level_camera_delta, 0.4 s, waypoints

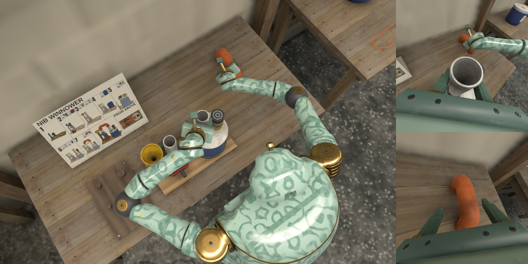R 143 1392 829, 4 65 75, 74 -53 42, 89. L 20 1169 466, 19 64 75, 97 0 -24, 49. Base. Camera 1495, 0 94 33, 100 0 0

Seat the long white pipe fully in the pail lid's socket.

R500500500500500500500 L498502499500500500485 B500500500
